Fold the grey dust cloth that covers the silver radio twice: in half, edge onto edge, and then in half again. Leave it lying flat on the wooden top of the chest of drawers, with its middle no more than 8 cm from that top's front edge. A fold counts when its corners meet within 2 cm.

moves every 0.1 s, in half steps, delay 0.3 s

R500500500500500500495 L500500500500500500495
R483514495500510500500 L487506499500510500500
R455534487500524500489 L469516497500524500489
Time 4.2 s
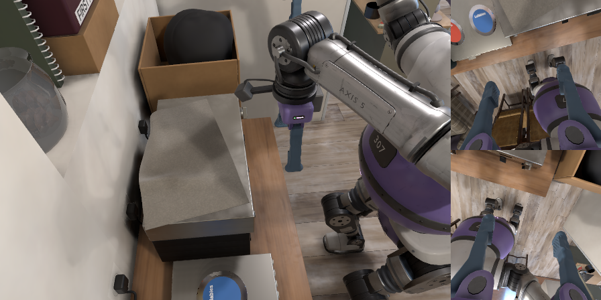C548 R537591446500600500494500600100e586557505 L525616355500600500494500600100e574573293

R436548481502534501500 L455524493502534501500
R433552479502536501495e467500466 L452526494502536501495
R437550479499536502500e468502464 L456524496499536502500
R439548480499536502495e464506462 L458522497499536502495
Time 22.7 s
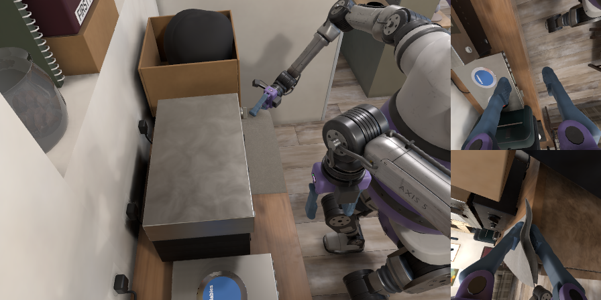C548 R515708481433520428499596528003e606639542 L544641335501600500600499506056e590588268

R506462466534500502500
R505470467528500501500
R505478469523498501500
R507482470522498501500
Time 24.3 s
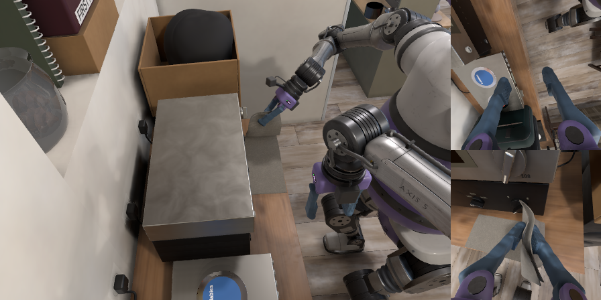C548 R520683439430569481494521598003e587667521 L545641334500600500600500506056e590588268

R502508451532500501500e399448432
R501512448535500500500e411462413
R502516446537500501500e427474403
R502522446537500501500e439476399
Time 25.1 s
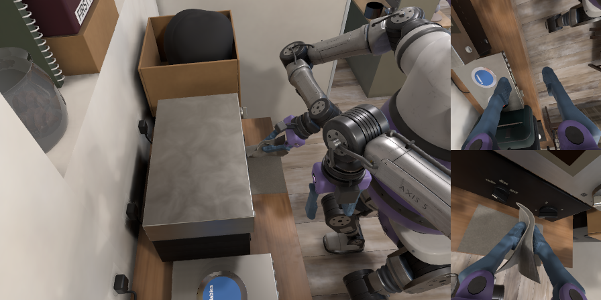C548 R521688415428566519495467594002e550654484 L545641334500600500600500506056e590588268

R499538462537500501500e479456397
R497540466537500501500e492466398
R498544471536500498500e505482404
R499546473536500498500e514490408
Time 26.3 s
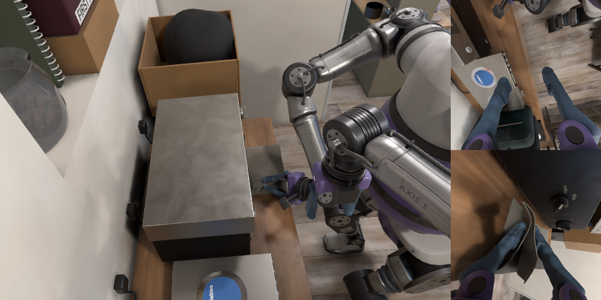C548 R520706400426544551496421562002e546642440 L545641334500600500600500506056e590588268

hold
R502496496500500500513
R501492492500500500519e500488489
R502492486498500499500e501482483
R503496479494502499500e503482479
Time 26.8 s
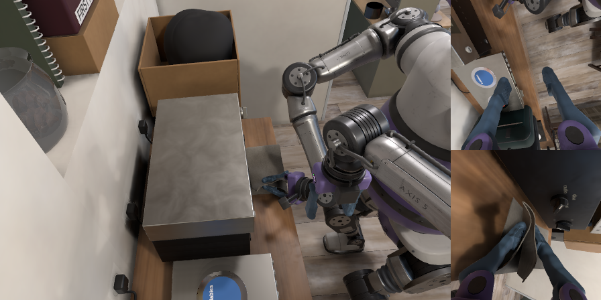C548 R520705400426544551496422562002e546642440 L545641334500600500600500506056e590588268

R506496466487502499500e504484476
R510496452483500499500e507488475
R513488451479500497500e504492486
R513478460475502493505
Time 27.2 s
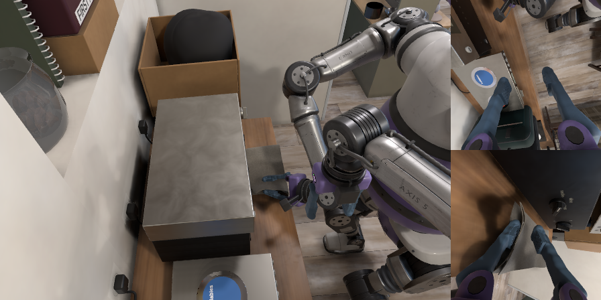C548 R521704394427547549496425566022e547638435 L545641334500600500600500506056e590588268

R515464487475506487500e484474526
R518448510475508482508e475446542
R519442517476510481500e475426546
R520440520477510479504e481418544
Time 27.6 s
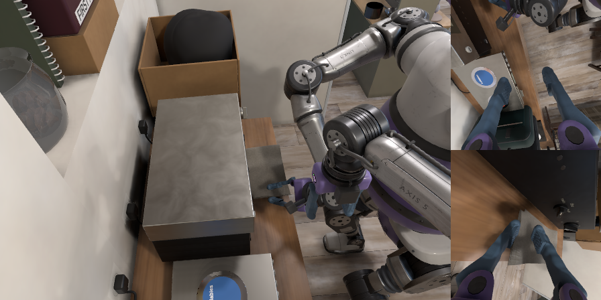C548 R525698387432561541494440580027e546635435 L545641334500600500600500506056e590588268

R520440520477510479500e485416548 Le499500502
R520440520477510479503e490430559
R519440521477512479500
R519440521477512479504
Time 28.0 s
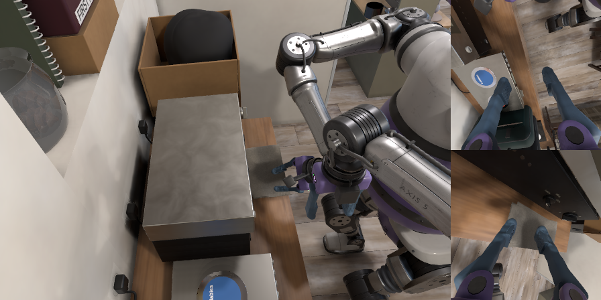C548 R529686391444576533492455589033e541617446 L545641334500600500600500506056e590588268

R520440520477510479500
R519444517478508480500
R510466511488506488500
hold
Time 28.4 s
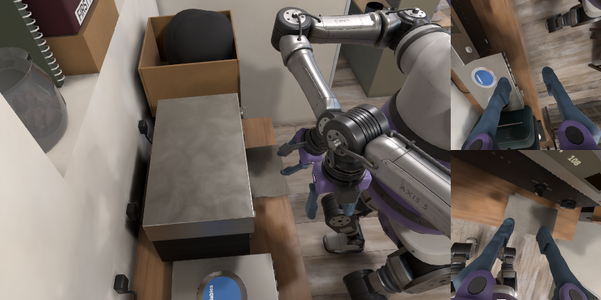C548 R533672395459589522493473596040e540610461 L545641334500600500600500506056e590588268

hold
R498500499500500500500
R497506501501500498507
R484534497502502495500
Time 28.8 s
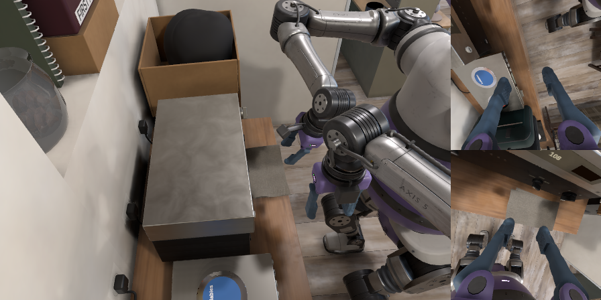C548 R535668397464592518494479598040e540609465 L545641334500600500600500506056e590588268

R466564492504502491513
R461576489505502489500
R460576491505502489507
R460576491502502490500
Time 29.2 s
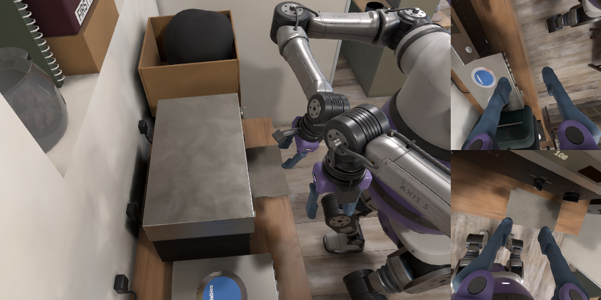C548 R530678396470593520494477597053e540613464 L545641334500600500600500506056e590588268

R463574490502502490504
R468568493503502493500
R474558495502502496500
R478546499
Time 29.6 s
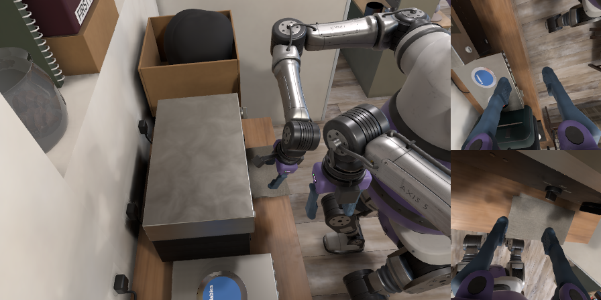C548 R521694394478595524494474597064e539623459 L545641334500600500600500506056e590588268

R484538502500500500500
R488534501
R490532502
R493520501
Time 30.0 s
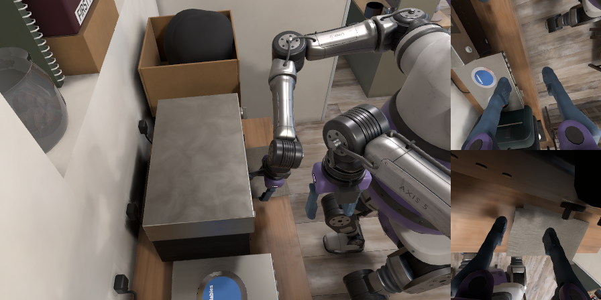C548 R517703393479595525495474596064e540629456 L545641334500600500600500506056e590588268

hold
R500500500
hold
R499500502
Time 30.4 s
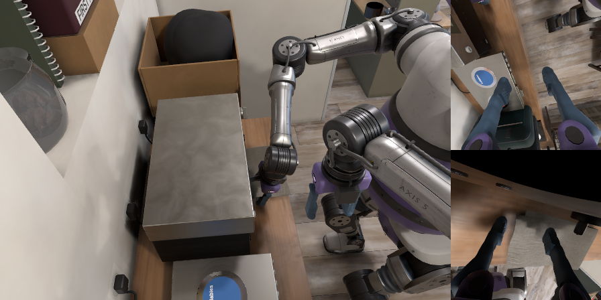C548 R516708394479595525495474596064e540631455 L545641334500600500600500506056e590588268

R498500510
R498500519
R497500521
R497500516
R498500514
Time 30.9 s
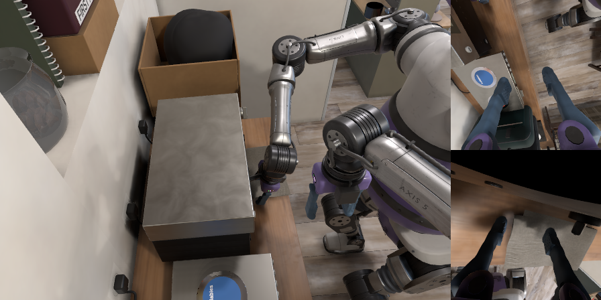C548 R515708396479595525495474596064e540631457 L545641334500600500600500506056e590588268

R498500514
hold
hold
hold
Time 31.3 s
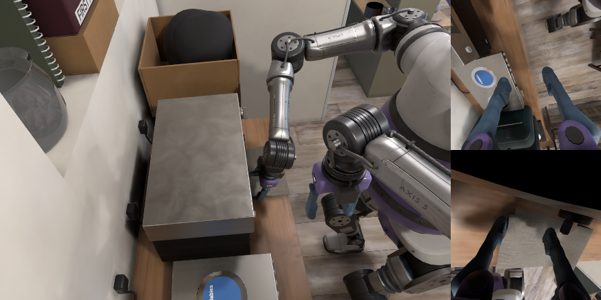C548 R515708400479595524495474596064e540630461 L545641334500600500600500506056e590588268

R504486491
R509470484
R523446486498498504500
R536428494497498507500
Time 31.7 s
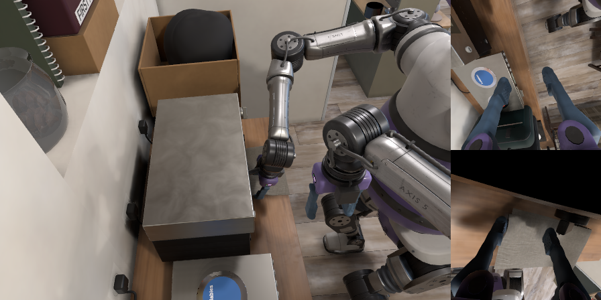C548 R515707399479595525495474596064e540630460 L545641334500600500600500506056e590588268

R540418498496498509500
R542418499496498509500
R542420499496498509500
R542420499496498509500
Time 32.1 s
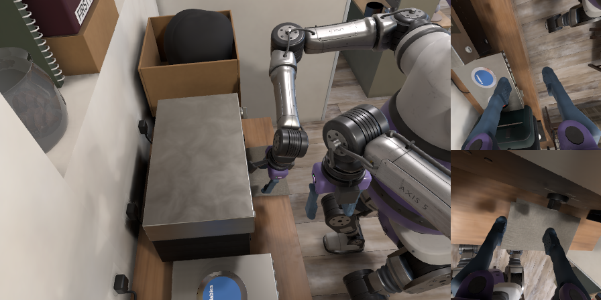C548 R522692397474594522494476597064e539621463 L545641334500600500600500506056e590588268

R542420499498498510500e503460503
R539426500499498508500e503466503
R524454500
hold
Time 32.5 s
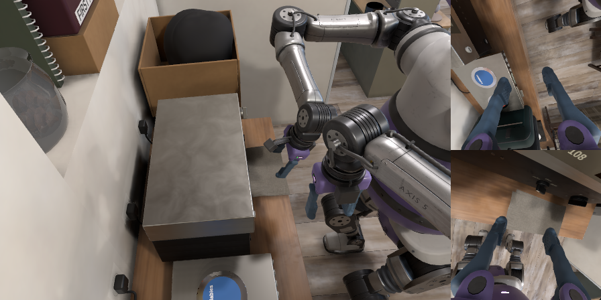C548 R531674397466592518494479598064e540612465 L545641334500600500600500506056e590588268

hold
R498502499500500500500
R500500500
hold
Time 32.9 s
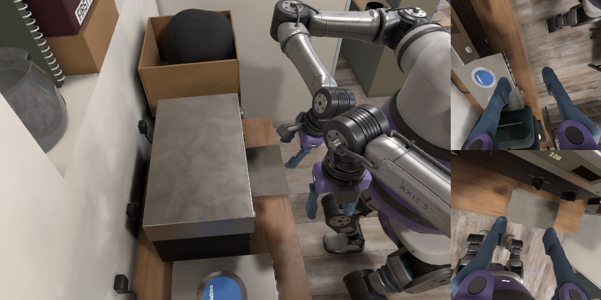C548 R534668397465592518494479598064e540609465 L545641334500600500600500506056e590588268

hold
hold
hold
hold
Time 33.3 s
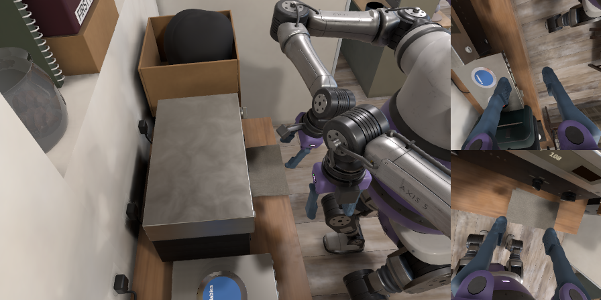C548 R535668397465592518494479598064e540609466 L545641334500600500600500506056e590588268

hold
hold
hold
hold
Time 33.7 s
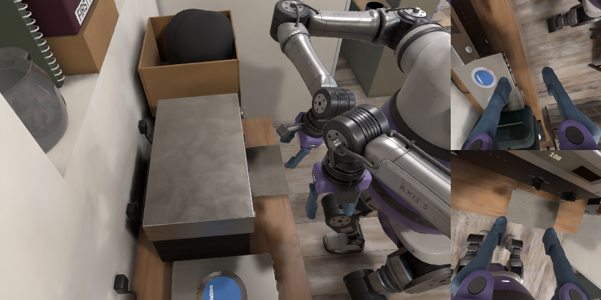C548 R534668397465592518494479598064e540609466 L545641334500600500600500506056e590588268

hold
hold
hold
hold
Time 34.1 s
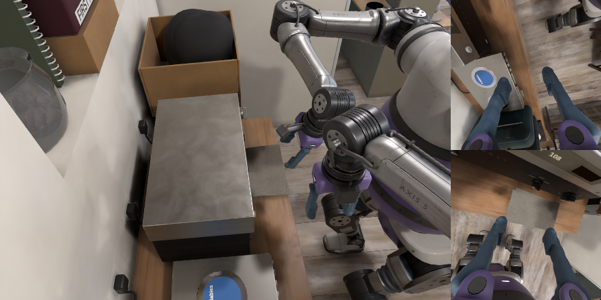C548 R534668397465592518494479598064e540609466 L545641334500600500600500506056e590588268

done
